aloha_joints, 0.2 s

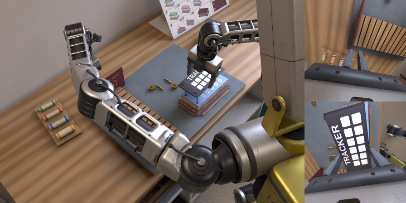R joints 94 16 -93 89 -90 84 -46, 463 -4 142, 9 6 -99, -87 -49 -11, 85. L joints 103 36 -114 43 -69 88 -59, 581 373 167, -2 -3 -100, -89 -45 3, 15. Torso joints 363. Base. Camera -220 398 956, 61 -19 -77, -35 -94 -5
[1.798, 0.630, -1.989, 0.756, -1.210, 1.534, -1.029, 0.14, 1.644, 0.280, -1.623, 1.557, -1.570, 1.461, -0.806, 0.77, 0.363, 0.000, 0.000, 0.000]

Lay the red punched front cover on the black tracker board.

[1.745, 0.629, -1.999, 0.757, -1.238, 1.456, -1.045, 0.14, 1.624, 0.274, -1.660, 1.487, -1.522, 1.485, -0.814, 0.68, 0.364, 0.000, 0.000, 0.000]
